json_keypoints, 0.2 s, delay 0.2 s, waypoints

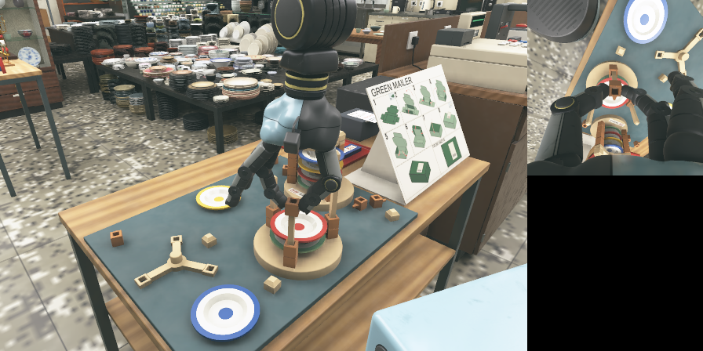R 510 130 171, 3 5 -100, 59 81 6, 16, tips 0 -21 175, 30 96 176, 0 18 177, -30 95 176. Camera 54 342 480, 83 -29 -47, -33 -94 0
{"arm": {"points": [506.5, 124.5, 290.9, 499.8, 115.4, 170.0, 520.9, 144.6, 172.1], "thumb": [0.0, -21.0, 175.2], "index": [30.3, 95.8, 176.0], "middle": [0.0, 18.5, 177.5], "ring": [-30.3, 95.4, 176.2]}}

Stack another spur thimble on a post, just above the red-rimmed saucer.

{"arm": {"points": [506.8, 124.9, 236.5, 504.3, 121.3, 116.1, 517.4, 139.4, 117.4], "thumb": [0.0, -22.0, 175.2], "index": [30.3, 96.5, 176.1], "middle": [0.0, 19.5, 177.5], "ring": [-30.3, 96.0, 175.6]}}
